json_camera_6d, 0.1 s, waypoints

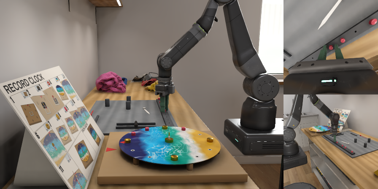R 107 67 1262, 0 98 19, 47 -17 86, 24. Base. Camera 344, 0 -98 -19
{"arm": {"position": [0.107, 0.067, 1.262], "rotation": [-0.881, -0.086, 0.465, 0.473, -0.169, 0.865], "gripper": 0.024}, "base": [0.000, 0.000, 0.000]}

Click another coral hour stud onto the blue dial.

{"arm": {"position": [0.107, 0.067, 1.263], "rotation": [-0.875, -0.089, 0.476, 0.484, -0.167, 0.859], "gripper": 0.003}, "base": [0.000, -0.001, 0.000]}
